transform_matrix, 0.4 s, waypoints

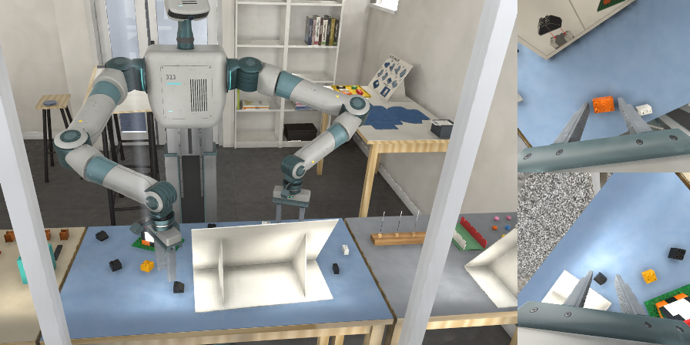R 684 -78 85, 0 0 -100, -86 -51 0, 52. L 423 357 28, 0 0 -100, -37 -93 0, 68. Base. Camera 1714 17 934, -88 15 -45, 15 99 3
right matrix: 0.511 -0.860 -0.004 0.684 -0.860 -0.511 -0.001 -0.078 -0.001 0.004 -1.000 0.085; gripper: 0.052
left matrix: 0.929 -0.371 0.001 0.423 -0.371 -0.929 0.002 0.357 0.000 -0.002 -1.000 0.028; gripper: 0.068
base: 0.000 0.000 0.000

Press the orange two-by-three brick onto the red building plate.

left matrix: 0.929 -0.371 0.003 0.422 -0.371 -0.929 0.002 0.358 0.002 -0.003 -1.000 0.016
